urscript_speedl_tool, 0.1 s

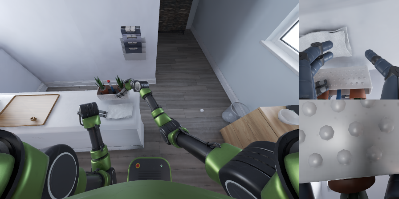R -247 654 530, -86 50 -4, 4 -1 -100, 94, tips 0 -55 145, 12 56 147, -12 56 147. L -350 673 333, 7 94 32, -98 0 21, 60, tips 0 39 145, 12 -38 147, -12 -38 147. Base. Head 0 56. Camera 771, 0 83 56, 100 0 0

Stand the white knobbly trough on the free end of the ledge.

speedl(in_tool([0.102, -0.002, 0.030, -0.03, -0.08, 0.05]), a=5) # right
rq_move(96) # right
set_thumb([0.000, 0.000, 0.000]) # right
set_index([0.000, 0.000, 0.000]) # right
set_middle([0.000, 0.000, 0.000]) # right
speedl(in_tool([0.000, 0.000, 0.000, 0.00, 0.00, 0.00]), a=5) # left
rq_move(134) # left
set_thumb([0.000, 0.000, 0.000]) # left
set_index([0.000, 0.000, 0.000]) # left
set_middle([0.000, 0.000, 0.000]) # left
set_base([0.000, 0.000, 0.00])
set_head([0.00, 0.00])
